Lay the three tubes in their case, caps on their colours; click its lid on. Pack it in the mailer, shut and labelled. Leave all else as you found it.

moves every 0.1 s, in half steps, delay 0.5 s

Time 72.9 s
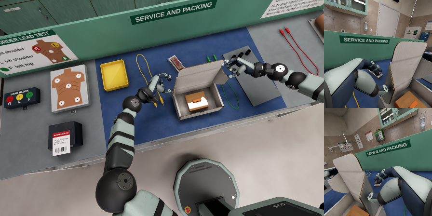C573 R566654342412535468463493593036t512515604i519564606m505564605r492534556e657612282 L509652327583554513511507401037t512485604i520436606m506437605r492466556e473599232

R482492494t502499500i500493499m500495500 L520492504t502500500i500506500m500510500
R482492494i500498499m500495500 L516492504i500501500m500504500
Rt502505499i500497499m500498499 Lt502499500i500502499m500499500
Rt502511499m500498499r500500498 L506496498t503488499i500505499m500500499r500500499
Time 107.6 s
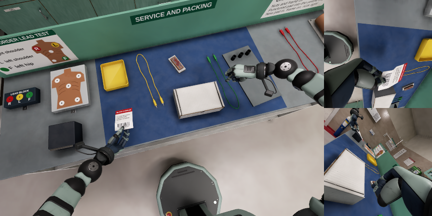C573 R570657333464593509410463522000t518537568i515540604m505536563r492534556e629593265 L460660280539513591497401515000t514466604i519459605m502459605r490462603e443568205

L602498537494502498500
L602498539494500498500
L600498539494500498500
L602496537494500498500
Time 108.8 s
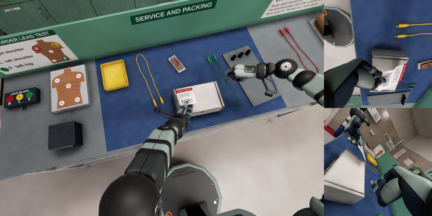C573 R571657334464593509410463522000t518537568i515540604m505536563r492534556e629593265 L528660306540525588494405530000t514467604i519459605m502460605r490462603e488567232

Lt502478490i497513493e500504504
hold
L498498498
hold
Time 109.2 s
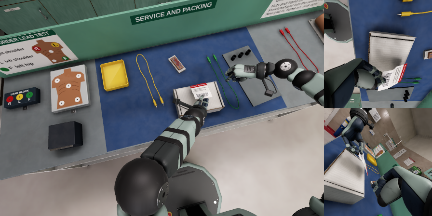C573 R570657334464593509410463522000t518537568i515540604m505536563r492534556e629593265 L543660312541528587493406534000t514467604i519459605m502460605r490462603e490574238

hold
hold
hold
hold
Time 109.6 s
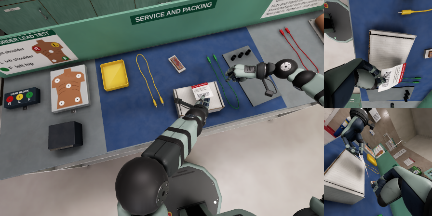C573 R571657333464593509410463522000t518537568i515540604m505536563r492534556e629593265 L543660312541528587493406533000t514466604i518458605m502460605r490462603e491575239

L494500496
hold
hold
Lt501479490i498514494m502508496
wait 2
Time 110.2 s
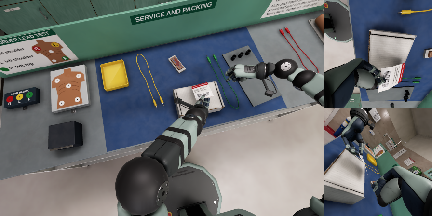C573 R571657334464593509410463522000t518537568i515540604m505536563r492534556e629593265 L543660312541528587493406533000t514466604i518458605m502460605r490462603e491575239

R488502494 L498502496502500506500e504506504
R474506492 L498510496504500514500i497515493e510510506
R452514488 L498518494504500524500e522516510
R432520485 L500524492506500532500e532522514
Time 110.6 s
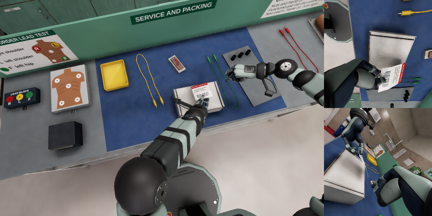C573 R571657334464593509410463522000t518537568i515540604m505536563r492534556e629593265 L543661312541528587493406533000t514466604i519458606m502460605r490462603e490575239

R420524483 L500526492504500528500e528524514
R418524483 L498524492498498514500e512524514
R424530485 L498518494492498504500e496522512
R432534485502498500500 L498512494488500498500e488520512
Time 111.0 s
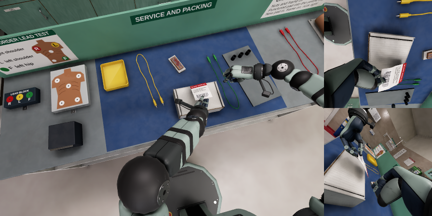C573 R567659333464593509410463522000t518537568i515540604m505536563r492534556e628593266 L543662312539529587500405532000t514466604i519458606m502460605r490462603e491575239

R452536488 L498506496488500496500e490514508
R468534492 L500500496494500498500
R482528494
R494520494
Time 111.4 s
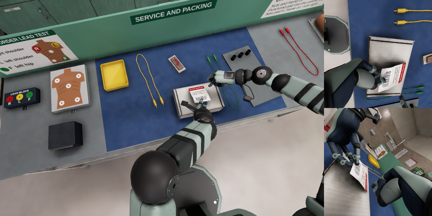C573 R550664330464593509410463522000t518537568i515540604m505536563r492534556e620593269 L543668311533535588515406531000t514466604i518458606m502460605r490462603e496579242

R498514496
R498514498 Lt500479490
R498510498
R500506496
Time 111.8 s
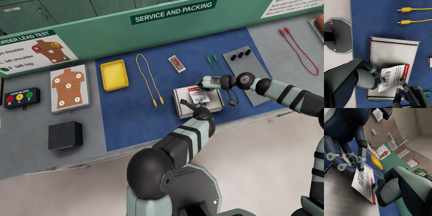C573 R541672328464593509410463521000t518537568i515540604m505536563r492534556e613597273 L543669310534540585513408537000t514466604i518458606m502460605r490462603e494582243

hold
Ri500502501
hold
hold
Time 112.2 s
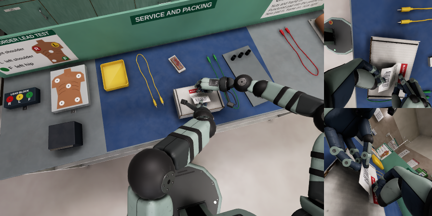C573 R540675328463593509410462521000t518537568i515539604m505536563r492534556e612600274 L543669310534540585514408537000t513466604i518458606m502460605r490462603e494581243

R488504494 Lt499486495i498510496m502505497
R480504492 Lt500497499i499502499m501501499
Lt500501500i501500500m499500500
R502504496 Li501499500m499499500r500499500
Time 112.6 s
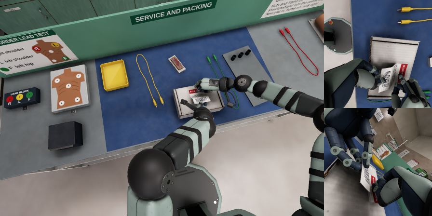C573 R540675328463593509410462521000t518537568i514541605m505536563r492534556e612600274 L543669310534540585513408537000t513466604i518458606m502460605r490462603e494582243

R518504500 Lt500501500r500498500
R530504504i499501500 Li500499500m500499500
R526504502i499498499 Lt500503500i500496500m500496500r500496500
R514504496i499499500 Lt499508499i500488500m500491499r500490500
